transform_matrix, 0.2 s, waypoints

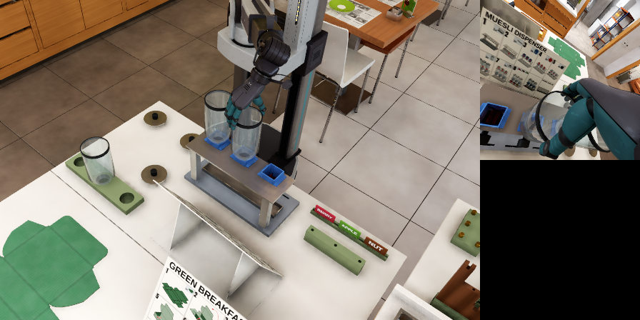R 576 406 1141, -12 3 -99, 94 -33 -12, 93, tips 14 -9 122, 21 102 119, 4 101 123, -12 97 119, -29 96 101. Base. Camera 1425 1010 2067, -55 -40 -73, -64 77 6
matrix: 0.333 0.936 -0.116 0.576 0.943 -0.331 0.032 0.406 -0.009 -0.120 -0.993 1.141; gripper: 0.093; thumb: 0.014 -0.009 0.122; index: 0.021 0.102 0.119; middle: 0.004 0.101 0.123; ring: -0.012 0.097 0.119; little: -0.029 0.096 0.101
base: 0.000 0.000 0.000

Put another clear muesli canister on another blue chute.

matrix: 0.332 0.936 -0.117 0.576 0.943 -0.331 0.032 0.406 -0.009 -0.121 -0.993 1.142; thumb: 0.014 -0.015 0.119; index: 0.021 0.110 0.115; middle: 0.004 0.109 0.121; ring: -0.012 0.103 0.119; little: -0.029 0.103 0.098
